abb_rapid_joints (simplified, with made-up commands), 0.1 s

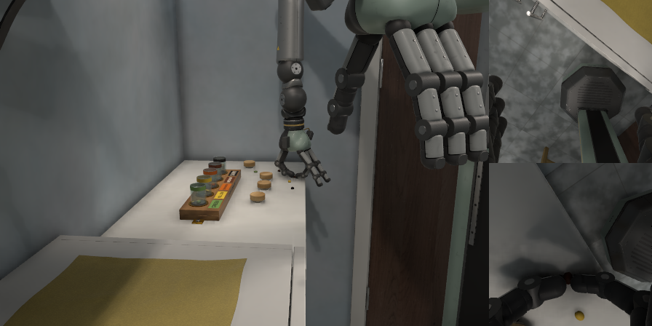R joints 43 92 -130 103 -4 -9 -31, 73 -538 -1, -2 4 -100, -51 86 5, 3, tips 0 -13 128, 23 91 139, 0 8 130, -23 88 140. L joints 108 47 -114 124 -74 4 -105, 433 219 290, 0 0 -100, 0 -100 0, 126, tips 0 76 145, 23 -74 147, 0 -74 147, -23 -74 147. Torso joints 855. Base. Camera 711 522 360, -40 -88 -25, -91 41 -2
T_ROB_R: MoveAbsJ [43.0,92.5,-129.8,102.8,-4.4,-8.5,-31.3], v10, fine, tool0;
T_ROB_R: g_MoveTo 3.1;
T_ROB_R: Set_thumb [0.0,-13.0,127.6];
T_ROB_R: Set_index [23.0,90.9,138.8];
T_ROB_R: Set_middle [0.0,7.8,129.6];
T_ROB_R: Set_ring [-23.0,88.0,139.9];
T_ROB_L: MoveAbsJ [107.7,46.8,-114.5,123.8,-73.9,3.8,-105.1], v10, fine, tool0;
T_ROB_L: g_MoveTo 126.1;
T_ROB_L: Set_thumb [0.0,75.7,144.9];
T_ROB_L: Set_index [23.0,-74.1,146.5];
T_ROB_L: Set_middle [0.0,-74.1,146.5];
T_ROB_L: Set_ring [-23.0,-74.1,146.5];
Set_torso [855.3];
Set_base [0.0,0.0,0.0];

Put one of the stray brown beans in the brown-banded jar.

T_ROB_R: MoveAbsJ [43.1,93.1,-129.5,103.3,-5.0,-8.5,-31.6], v30, fine, tool0;
T_ROB_R: g_MoveTo 0.0;
T_ROB_R: Set_thumb [0.0,-11.0,127.4];
T_ROB_R: Set_index [23.0,91.7,138.3];
T_ROB_R: Set_middle [0.0,4.7,128.3];
T_ROB_R: Set_ring [-23.0,84.3,142.0];
Set_base [0.1,0.0,0.0];
